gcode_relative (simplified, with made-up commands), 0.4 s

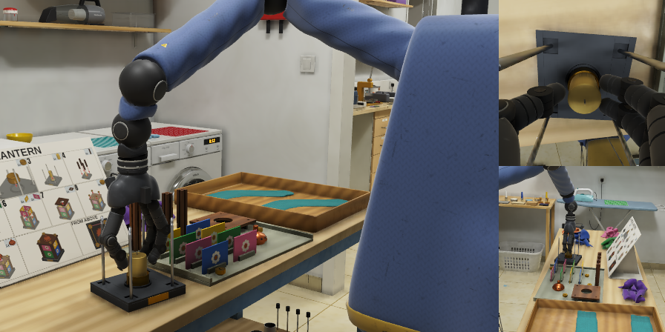R 655 138 82, 1 -2 -100, -15 -99 2, 39, tips 0 -31 176, 15 29 178, -15 32 178. Camera -242 975 506, 58 -79 -19, -80 -59 2

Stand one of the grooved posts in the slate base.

G91 G1 X0.2 Y0.2 Z8.7 A0.0 B0.0 C0.0 S41.1
M100 (thumb) 0.0 -0.9 0.0
